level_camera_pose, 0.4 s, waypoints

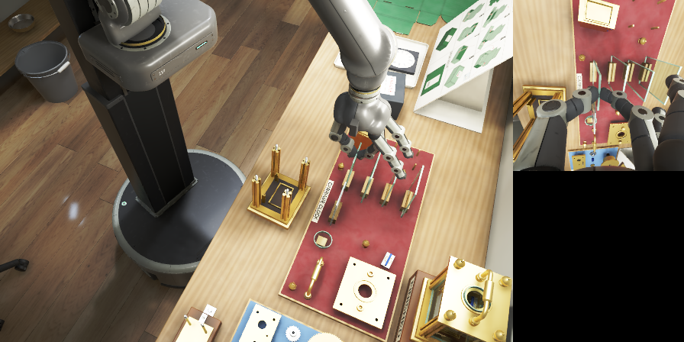R 224 739 553, 11 99 -5, 90 -12 -42, 0, tips 0 -11 175, 30 108 169, 0 9 177, -30 106 171. Base. Camera 885, -1 83 56, 100 1 0
R556685388511599495590488458000t500500500i500500500m500500500r500500500 B500500500

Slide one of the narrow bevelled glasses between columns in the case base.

R556682388t500517492i500488506m500473485r500502499
